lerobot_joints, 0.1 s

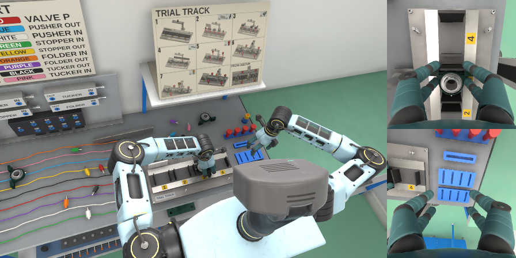R joints 46 81 -56 125 -101 86 -55, 375 -320 148, -1 0 -100, 13 -99 0, 63, tips 18 -40 131, 19 40 131, -19 40 131, -19 -40 131. L joints 80 5 -110 89 -99 54 -93, 384 -104 47, 0 -25 -97, -100 0 0, 40, tips 19 28 131, 19 -29 131, -19 -32 131, -19 32 131. Torso joints 793. Base. Camera -3 254 1107, 46 -29 -84, -30 -94 15
{"right_j1.pos": 45.9, "right_j2.pos": 80.5, "right_j3.pos": -55.6, "right_j4.pos": 124.6, "right_j5.pos": -100.6, "right_j6.pos": 86.2, "right_j7.pos": -55.0, "right_grip.pos": 57, "right_thumb_x.pos": 18.4, "right_thumb_y.pos": -39.7, "right_thumb_z.pos": 131.1, "right_index_x.pos": 18.6, "right_index_y.pos": 39.9, "right_index_z.pos": 131.0, "right_middle_x.pos": -18.6, "right_middle_y.pos": 39.9, "right_middle_z.pos": 131.1, "right_ring_x.pos": -18.6, "right_ring_y.pos": -39.9, "right_ring_z.pos": 131.4, "left_j1.pos": 80.1, "left_j2.pos": 5.1, "left_j3.pos": -110.1, "left_j4.pos": 88.6, "left_j5.pos": -99.3, "left_j6.pos": 54.2, "left_j7.pos": -93.4, "left_grip.pos": 36, "left_thumb_x.pos": 18.8, "left_thumb_y.pos": 27.7, "left_thumb_z.pos": 131.2, "left_index_x.pos": 18.6, "left_index_y.pos": -28.7, "left_index_z.pos": 131.4, "left_middle_x.pos": -18.6, "left_middle_y.pos": -31.8, "left_middle_z.pos": 131.4, "left_ring_x.pos": -18.6, "left_ring_y.pos": 31.8, "left_ring_z.pos": 131.5, "t1.pos": 793.1, "forward.pos": 0.0, "left.pos": 0.0, "turn_left.pos": 0.0}

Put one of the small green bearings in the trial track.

{"right_j1.pos": 45.9, "right_j2.pos": 80.6, "right_j3.pos": -55.6, "right_j4.pos": 124.6, "right_j5.pos": -100.6, "right_j6.pos": 86.2, "right_j7.pos": -55.0, "right_grip.pos": 57, "right_thumb_x.pos": 18.4, "right_thumb_y.pos": -39.9, "right_thumb_z.pos": 131.1, "right_index_x.pos": 18.6, "right_index_y.pos": 40.2, "right_index_z.pos": 131.0, "right_middle_x.pos": -18.6, "right_middle_y.pos": 40.3, "right_middle_z.pos": 131.1, "right_ring_x.pos": -18.6, "right_ring_y.pos": -40.2, "right_ring_z.pos": 131.4, "left_j1.pos": 80.0, "left_j2.pos": 4.7, "left_j3.pos": -110.0, "left_j4.pos": 88.2, "left_j5.pos": -99.2, "left_j6.pos": 54.3, "left_j7.pos": -93.4, "left_grip.pos": 35, "left_thumb_x.pos": 18.8, "left_thumb_y.pos": 27.7, "left_thumb_z.pos": 131.2, "left_index_x.pos": 18.6, "left_index_y.pos": -27.8, "left_index_z.pos": 131.4, "left_middle_x.pos": -18.6, "left_middle_y.pos": -23.3, "left_middle_z.pos": 130.9, "left_ring_x.pos": -18.6, "left_ring_y.pos": 23.4, "left_ring_z.pos": 131.0, "t1.pos": 793.1, "forward.pos": -0.1, "left.pos": 0.0, "turn_left.pos": 0.0}
